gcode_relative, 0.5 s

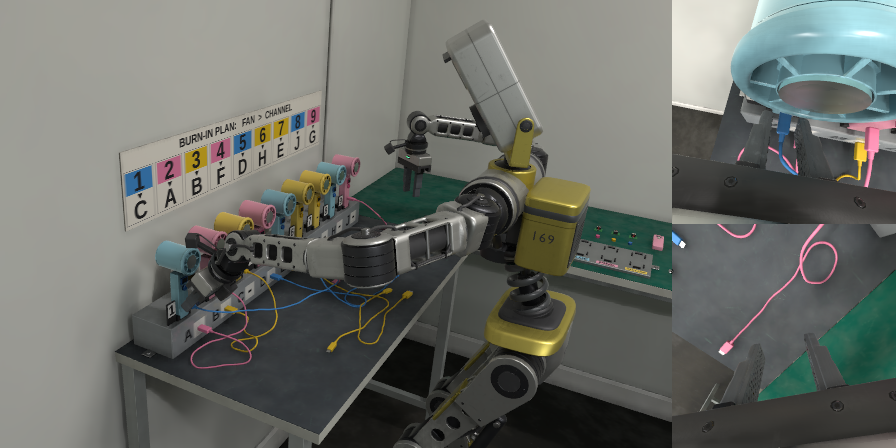R 405 -359 163, -1 1 -100, 83 -55 -1, 42. L 546 476 121, 62 3 -78, 4 -100 -1, 24. Base. Camera -254 1376 808, 43 -82 -39, -87 -49 6

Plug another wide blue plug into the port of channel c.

T2 G91 G1 X-16.3 Y-6.5 Z22.4 A-0.2 B0.4 C-1.0 S24.4
